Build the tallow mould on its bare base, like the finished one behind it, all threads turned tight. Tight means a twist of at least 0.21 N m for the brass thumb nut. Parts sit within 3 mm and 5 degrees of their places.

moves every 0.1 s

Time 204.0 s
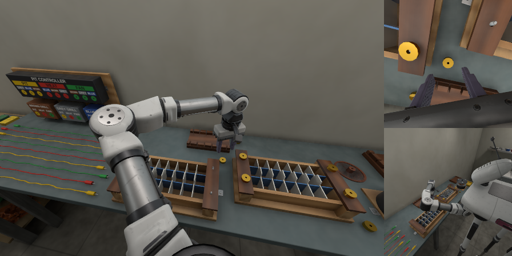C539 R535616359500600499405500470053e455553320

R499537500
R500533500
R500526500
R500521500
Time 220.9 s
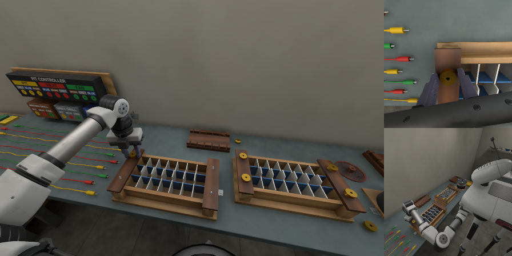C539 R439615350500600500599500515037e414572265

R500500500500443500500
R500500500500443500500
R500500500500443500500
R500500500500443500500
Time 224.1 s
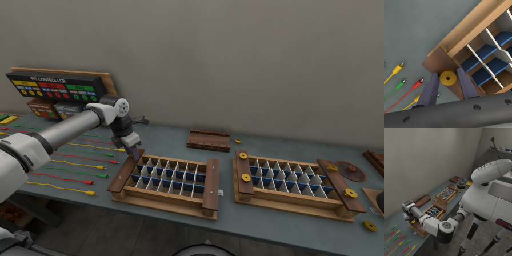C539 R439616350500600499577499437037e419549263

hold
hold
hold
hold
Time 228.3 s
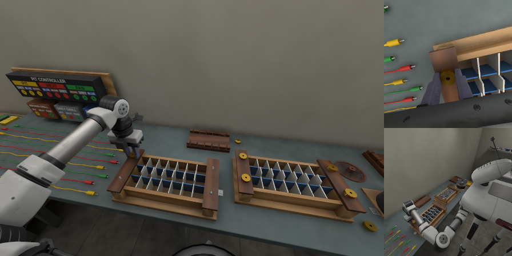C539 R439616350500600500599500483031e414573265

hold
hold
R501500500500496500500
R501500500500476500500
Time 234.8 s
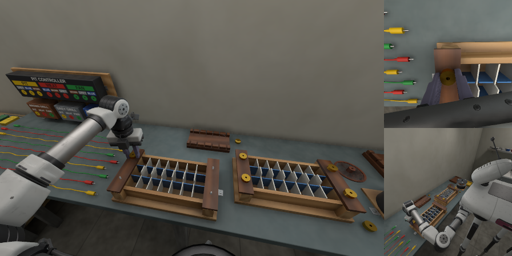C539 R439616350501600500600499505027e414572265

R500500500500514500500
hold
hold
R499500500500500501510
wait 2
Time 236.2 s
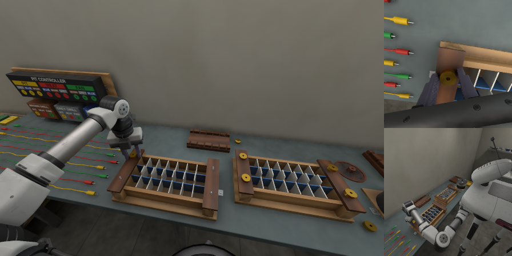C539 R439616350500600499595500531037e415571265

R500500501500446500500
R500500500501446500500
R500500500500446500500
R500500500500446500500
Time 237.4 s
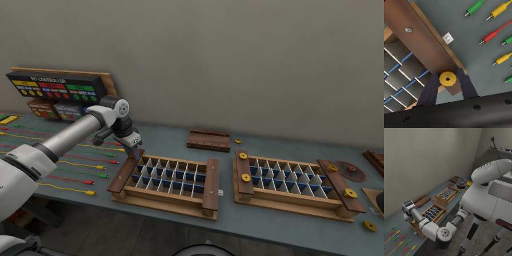C539 R439616350500600499412501548037e416560264

R500500500501446501500
R500500500501446500500
R500500500501446500500
R500499500500446500500
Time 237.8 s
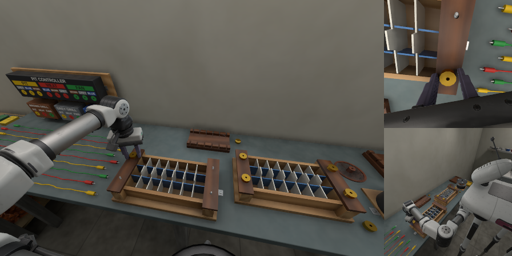C539 R439616350500600500404500472037e417555263

R500500500500446500500
R499500500500446500500
R500500500500446500500e500499500
R500499500500449500500e498506500
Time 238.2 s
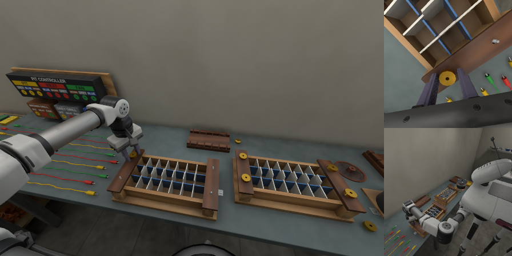C539 R439616350500600499451499413037e419551263

R500500500500467500500
hold
hold
hold
R500500500500500500463
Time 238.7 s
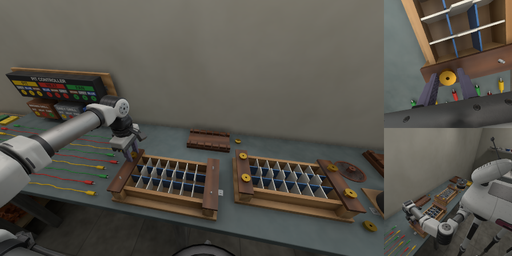C539 R439616350500600499478499402037e418551263

hold
hold
hold
hold
hold
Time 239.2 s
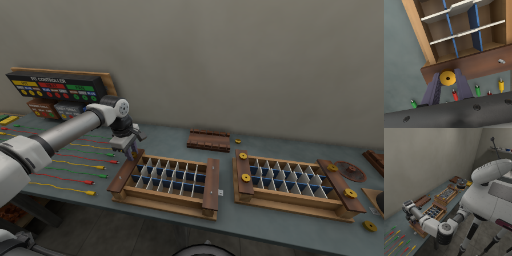C539 R439616350500600499478499402027e418551263

R500500500500512500500
R500500500500533500500
R500500500500548500500
R500501500500554500500
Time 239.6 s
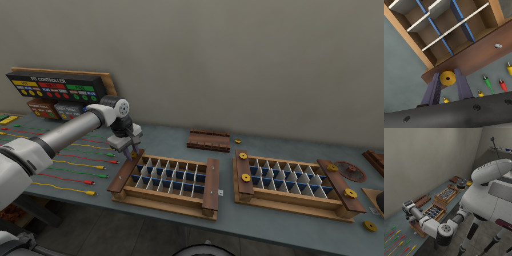C539 R439616350500600500450500413027e418554263

R500501500500555500500
R500500500500555500500
R500500500500554500500
R500501500499554500500
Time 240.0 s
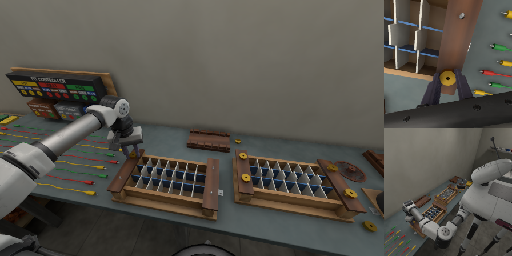C539 R439616350500600500401500483027e416559263

R500501499499555500500
R500501499499555500500
R500501499499555500500
R499501499499554500500
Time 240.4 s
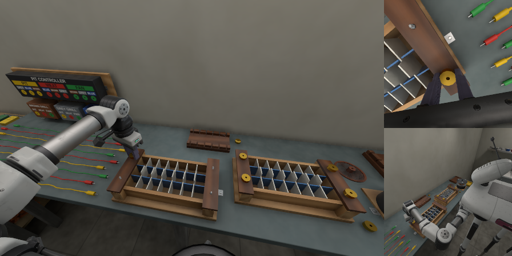C539 R439616350500600500418500558027e415563264

R499501500499554500500
R499501500499555500500
R499501500499555500500e499512504
R499501500499555500500
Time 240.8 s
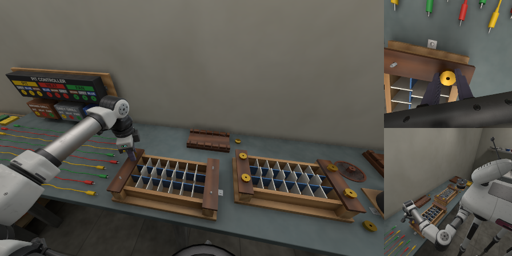C539 R439616350500600500483500599027e415567264

R499501500499547500500
R499501500499534500500
R499501500499524500500
R499501500499521500500
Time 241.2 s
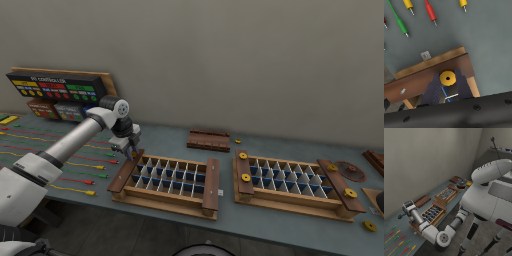C539 R439616350501600500535500594027e414570264

R499501500499521501500
R499501500499521501500
R499501500499517501500
hold
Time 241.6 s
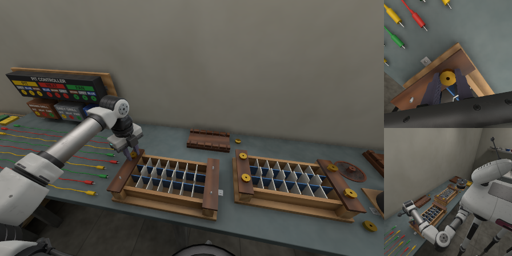C539 R439616350500600500558500581027e414570265

R499501500500504500500
hold
hold
R500501500500502500517
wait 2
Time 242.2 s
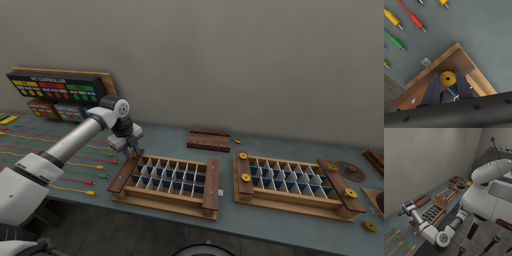C539 R439616350500600500560500580027e414570265

hold
hold
hold
hold
hold
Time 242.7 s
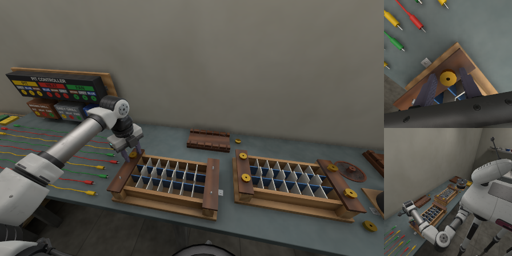C539 R439616350500600500561500579044e415571265

R500489500
R501478500500499500500
R510473503500497500500e505472504
R522477507500494500500e508468511
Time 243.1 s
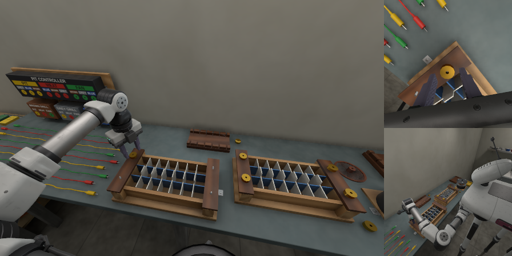C539 R440611350501600500560500580044e415565266

R538486512500491500500
R549496516500488500500
R553501517500487500500
R554502517500487500500
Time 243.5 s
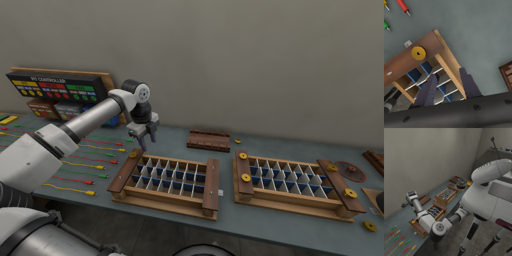C539 R459606356500600500546500589044e420558276

R554502517500487500500
R554502518500486500500
R554502518500486500500
R554501517500487499500e524500539
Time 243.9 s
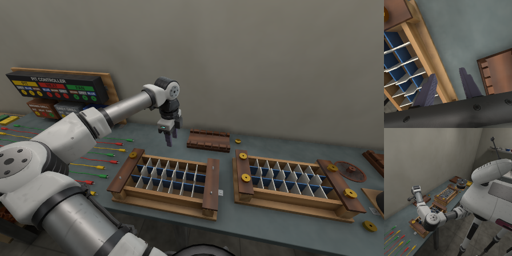C539 R481607364500600499528501596044e428555292

R554501517500487499500e526501538
R553502518501487500500e529499537
R553501518501486500500
R554501517501486500500
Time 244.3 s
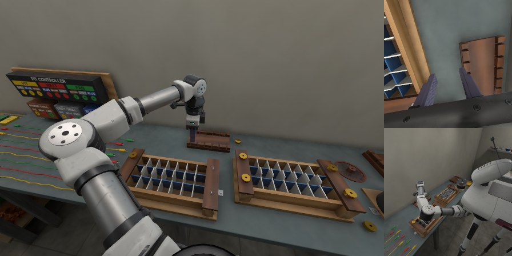C539 R504607371500600499509501600044e441554308

R554501518500487500500
R554501518500487500500
R554501518501487499500
R553501517501487499500
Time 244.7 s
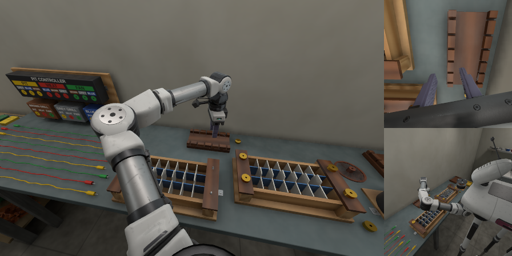C539 R526608378500600499490501599044e458553321

R553501517501487500500
R553501517500487500500
R551501517501487500500
R546501516501488500500
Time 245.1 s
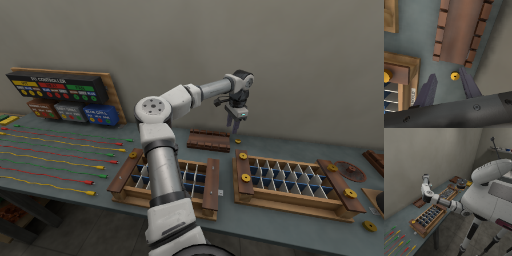C539 R548609385500600498471502596044e478554331

R536500512501491500500
R525500508500494499500
R513500504
hold
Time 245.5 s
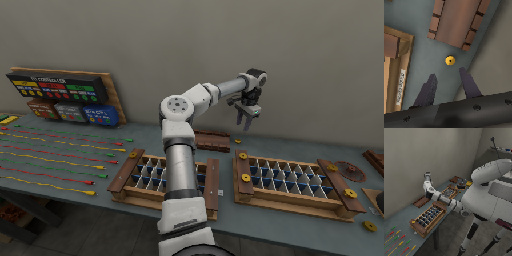C539 R559609389500600498462502592044e489555334

R500500500501500500500
hold
hold
R500510501
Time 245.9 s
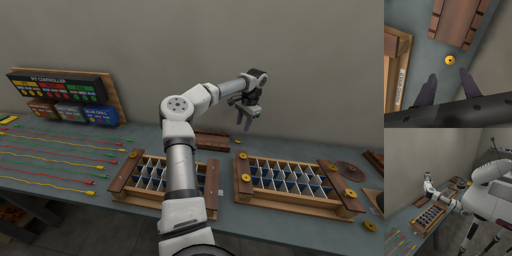C539 R560609389500600499462501592044e489555334

R500521502
R500532504
R501537504
R501537503
